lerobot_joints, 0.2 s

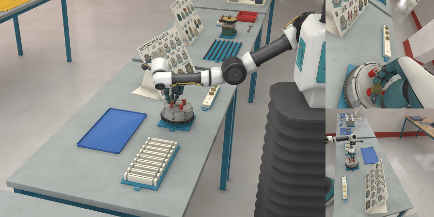R joints 51 -3 36 -33 -109 122, 545 -304 126, 0 0 -100, -57 -82 0, 17, tips 16 29 124, 24 60 125, 6 62 125, -10 43 56, -22 42 51. Torso joints 449. Base. Camera 482 1543 1054, 5 -88 -47, -100 -6 1
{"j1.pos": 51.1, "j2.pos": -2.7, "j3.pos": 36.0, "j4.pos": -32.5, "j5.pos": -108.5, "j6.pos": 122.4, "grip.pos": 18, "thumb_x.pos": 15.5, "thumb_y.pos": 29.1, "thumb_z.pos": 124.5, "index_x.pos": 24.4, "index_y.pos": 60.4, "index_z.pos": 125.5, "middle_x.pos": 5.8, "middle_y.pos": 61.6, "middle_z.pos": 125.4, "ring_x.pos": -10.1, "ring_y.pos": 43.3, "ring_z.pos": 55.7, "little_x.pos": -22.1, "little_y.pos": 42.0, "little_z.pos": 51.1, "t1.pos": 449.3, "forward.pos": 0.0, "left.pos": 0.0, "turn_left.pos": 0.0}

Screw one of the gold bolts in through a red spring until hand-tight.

{"j1.pos": 45.6, "j2.pos": -3.4, "j3.pos": 45.5, "j4.pos": -36.9, "j5.pos": -106.3, "j6.pos": 110.5, "grip.pos": 21, "thumb_x.pos": 15.5, "thumb_y.pos": 26.1, "thumb_z.pos": 124.4, "index_x.pos": 24.4, "index_y.pos": 63.4, "index_z.pos": 125.5, "middle_x.pos": 5.8, "middle_y.pos": 64.6, "middle_z.pos": 125.4, "ring_x.pos": -10.2, "ring_y.pos": 43.5, "ring_z.pos": 55.4, "little_x.pos": -21.4, "little_y.pos": 41.2, "little_z.pos": 50.8, "t1.pos": 449.3, "forward.pos": -0.1, "left.pos": 0.0, "turn_left.pos": 0.0}
